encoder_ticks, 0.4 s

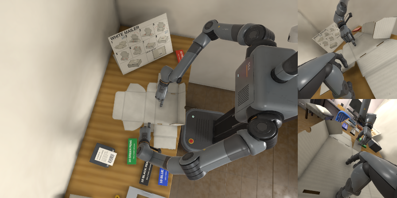R joints 35 43 -72 94 69 -32 -28, 472 -52 17, 0 2 -100, 24 97 2, 59, tips 16 -5 123, 28 95 126, 6 45 64, -14 43 57. L joints 64 45 -129 62 30 43 36, 537 193 22, 2 -21 -98, -16 96 -21, 27, tips 17 -17 107, 27 -77 109, 6 -44 75, -13 -41 67. Torso joints 802. Base. Camera 486 406 1309, 6 -33 -94, -99 -15 -1
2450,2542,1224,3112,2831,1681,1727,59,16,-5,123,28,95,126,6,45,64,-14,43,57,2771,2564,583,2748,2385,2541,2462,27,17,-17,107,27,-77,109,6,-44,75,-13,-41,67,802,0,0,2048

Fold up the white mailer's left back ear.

2450,2523,1215,3085,2820,1680,1729,44,16,1,124,28,96,126,6,44,68,-14,42,60,2797,2555,601,2795,2378,2488,2482,27,17,-16,107,27,-76,109,6,-44,75,-13,-41,67,802,0,0,2048
